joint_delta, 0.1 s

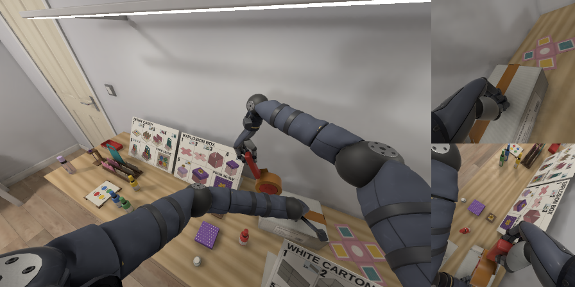R joints 92 1 -90 50 101 -93 -29, 563 0 1151, -23 -52 -82, 8 83 -55, 16, tips 14 28 125, 22 58 124, 4 59 124, -12 51 120, -27 55 109. L joints 57 -11 -91 62 30 -50 49, 498 -235 917, 2 -3 -100, -77 64 -4, 0, tips 13 -49 122, 21 -48 124, 4 -48 124, -12 -51 122, -27 -53 109. Torso joints 846. Base. Camera 129 24 1570, 75 21 -63, 27 -96 0

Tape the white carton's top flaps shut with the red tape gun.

R507432484411486467482485t506538483i498483493m501487494r499501500l500500500 L495495496478500510495500t506472483i499515492m501507497r500500500l500500500 B500500500
